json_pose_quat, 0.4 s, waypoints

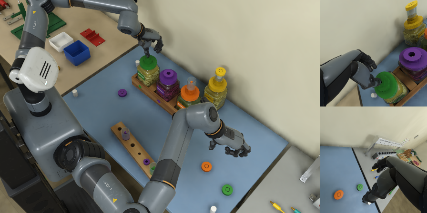R 500 -420 250, -2 -1 -100, 71 -70 0, 85, tips 17 -4 124, 28 97 125, 6 98 124, -13 40 66. L 588 145 206, -1 0 -100, -100 0 1, 32, tips 19 -22 124, 26 -71 125, 6 -70 125, -13 -40 66. Base. Camera -1 -706 1207, 35 47 -81, 81 -58 1
{"right": {"position": [0.500, -0.420, 0.250], "rotation": [0.001, 0.922, 0.386, -0.009], "gripper": 0.085, "thumb": [0.017, -0.004, 0.124], "index": [0.028, 0.097, 0.125], "middle": [0.006, 0.098, 0.124], "ring": [-0.013, 0.040, 0.066]}, "left": {"position": [0.588, 0.145, 0.206], "rotation": [0.004, 0.708, -0.706, -0.001], "gripper": 0.032, "thumb": [0.019, -0.022, 0.124], "index": [0.026, -0.071, 0.125], "middle": [0.006, -0.070, 0.125], "ring": [-0.013, -0.040, 0.066]}, "base": [0.000, 0.000, 0.000]}

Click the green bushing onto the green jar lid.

{"right": {"position": [0.499, -0.421, 0.251], "rotation": [-0.002, 0.922, 0.386, -0.007]}, "left": {"position": [0.564, 0.140, 0.208], "rotation": [0.001, 0.707, -0.707, 0.005], "gripper": 0.025, "thumb": [0.017, -0.028, 0.124], "index": [0.026, -0.067, 0.125], "middle": [0.006, -0.066, 0.125]}, "base": [0.000, 0.000, 0.001]}
